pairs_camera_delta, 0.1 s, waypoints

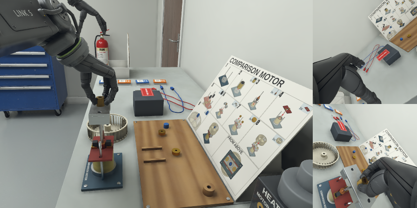R -134 -11 519, -3 92 40, 78 -23 59, 11, tips 13 28 104, 18 52 106, 4 52 105, -10 46 102, -23 48 92. L -266 -300 908, -4 92 40, -99 3 -16, 81, tips 13 10 103, 18 -89 104, 3 -90 105, -11 -90 102, -24 -88 86. Base. Camera 1266, 4 -92 -40

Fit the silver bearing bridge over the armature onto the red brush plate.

R: position x=-3 y=+11 z=+6 rotation rx=+0.4 ry=-0.4 rz=+0.2 grip=-11 thumb thumb_x=+2 thumb_y=+13 thumb_z=-5 index index_x=-1 index_y=-10 index_z=-3 middle middle_x=+0 middle_y=-4 middle_z=-2 little little_x=+0 little_y=+0 little_z=+0 | L: position x=+1 y=+0 z=+0 rotation rx=+0.1 ry=+0.0 rz=+0.0 | base forward=+0 left=+0 turn_left=+0.0
